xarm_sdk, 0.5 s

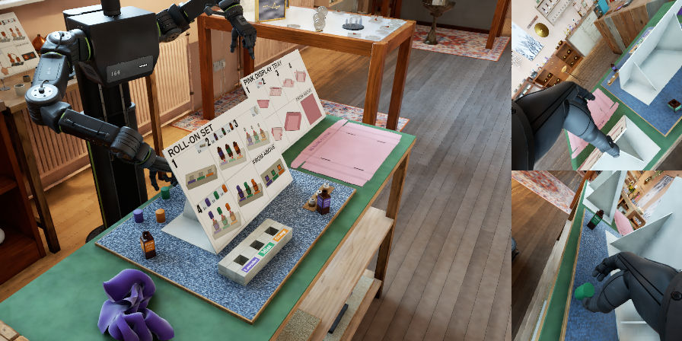R 592 -208 917, 0 0 -100, 21 98 0, 39, tips 13 13 104, 20 65 105, 5 65 105, -8 34 56, -18 33 50. L 521 192 1217, 0 0 -100, -100 0 0, 60, tips 13 11 103, 13 -88 104, 5 -37 62, -8 -34 56, -18 -33 50. Base. Camera 1598 -846 1678, -60 61 -52, 71 70 0
right.set_servo_cartesian([592.0, -208.1, 917.4, 179.9, 0.3, 168.0])
right.set_gripper_position(413)
right.move_thumb(12.7, 13.5, 104.3)
right.move_index(19.6, 65.1, 105.0)
right.move_middle(5.4, 65.4, 104.8)
right.move_ring(-8.5, 33.7, 55.6)
right.move_little(-17.5, 32.8, 50.0)
left.set_servo_cartesian([521.3, 191.7, 1217.5, 179.9, 0.0, -89.9])
left.set_gripper_position(635)
left.move_thumb(12.7, 10.6, 103.2)
left.move_index(13.0, -87.7, 104.3)
left.move_middle(5.0, -36.7, 62.4)
left.move_ring(-8.3, -34.1, 55.9)
left.move_little(-17.7, -33.1, 49.9)
base.move(0.0, 0.0, 0.0)

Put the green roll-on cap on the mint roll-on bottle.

right.set_servo_cartesian([592.4, -208.3, 899.5, 179.9, 0.3, 167.9])
right.set_gripper_position(289)
right.move_thumb(12.8, 20.3, 104.4)
right.move_index(19.6, 58.3, 105.0)
right.move_middle(5.3, 59.1, 104.8)
right.move_ring(-8.1, 33.8, 55.6)
right.move_little(-18.0, 32.8, 49.5)
left.set_servo_cartesian([521.1, 191.9, 1217.5, 179.9, 0.0, -89.9])
left.set_gripper_position(637)
left.move_thumb(12.6, 10.3, 103.3)
left.move_index(13.2, -89.1, 104.2)
left.move_middle(5.0, -36.4, 62.5)
left.move_ring(-8.0, -33.7, 56.2)
left.move_little(-17.6, -33.2, 49.8)
base.move(0.1, -0.2, 0.0)
